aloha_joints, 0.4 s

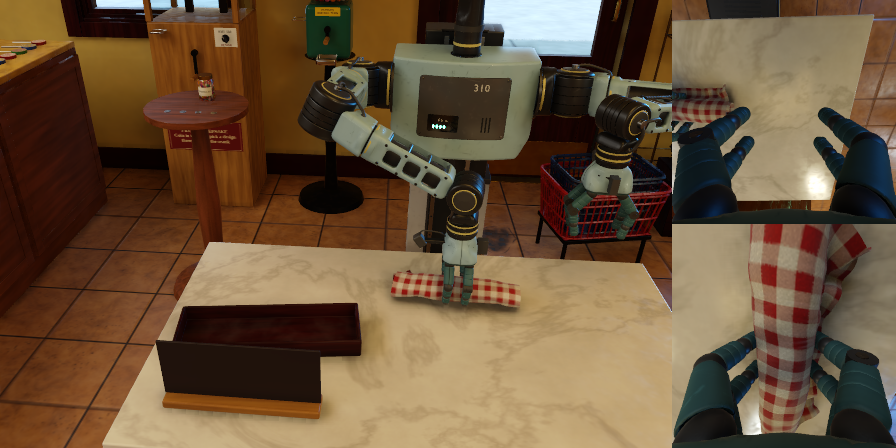R joints 99 12 -115 97 -84 66 81, 413 3 876, 0 0 -100, -100 -2 0, 46, tips 19 -30 132, 19 32 132, -19 31 132, -19 -31 132. L joints 97 73 -87 128 98 -96 -34, 373 257 1021, 0 0 -100, -1 100 0, 70, tips 19 43 131, 19 -43 131, -19 -43 131, -19 43 131. Torso joints 702. Base. Camera 1441 -95 1606, -86 -12 -50, -14 99 0
[1.693, 1.273, -1.516, 2.237, 1.706, -1.682, -0.590, 0.63, 0.019, 0.043, 0.131, 0.019, -0.043, 0.131, -0.019, -0.043, 0.131, -0.019, 0.043, 0.131, 1.720, 0.216, -2.014, 1.696, -1.467, 1.148, 1.407, 0.41, 0.019, -0.030, 0.132, 0.019, 0.032, 0.132, -0.019, 0.031, 0.132, -0.019, -0.031, 0.132, 0.702, 0.000, 0.000, 0.000]

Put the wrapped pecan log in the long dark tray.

[1.693, 1.273, -1.516, 2.239, 1.706, -1.682, -0.587, 0.63, 0.019, 0.043, 0.131, 0.019, -0.043, 0.131, -0.019, -0.043, 0.131, -0.019, 0.043, 0.131, 1.843, 0.419, -1.949, 1.761, -1.368, 1.271, 1.220, 0.27, 0.019, -0.025, 0.131, 0.019, 0.025, 0.131, -0.019, 0.024, 0.131, -0.019, -0.025, 0.132, 0.702, 0.000, 0.000, 0.000]
